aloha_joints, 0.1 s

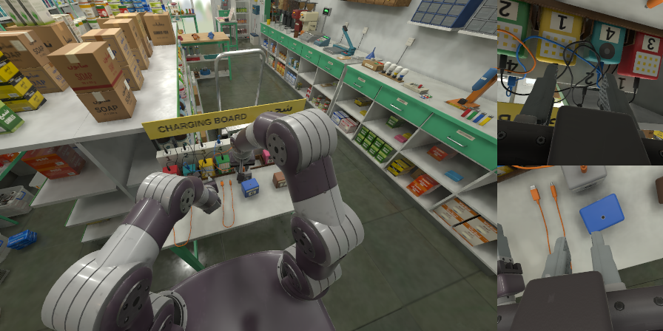R joints -11 10 21 103 -13 29 30, 484 -130 234, 32 -5 -95, -14 -99 0, 26. L joints -30 16 62 83 -132 45 -17, 539 50 129, 86 12 -50, -13 99 1, 50. Torso joints 709. Base. Camera 18 -23 784, 64 -19 -74, -29 -96 0
[-0.522, 0.278, 1.076, 1.444, -2.304, 0.790, -0.300, 0.53, -0.194, 0.171, 0.362, 1.802, -0.226, 0.501, 0.520, 0.28, 0.709, 0.000, 0.000, 0.000]

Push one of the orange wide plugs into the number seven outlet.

[-0.555, 0.510, 1.056, 1.216, -2.413, 0.767, -0.262, 0.53, -0.194, 0.169, 0.361, 1.803, -0.224, 0.502, 0.518, 0.28, 0.709, 0.000, 0.000, 0.000]
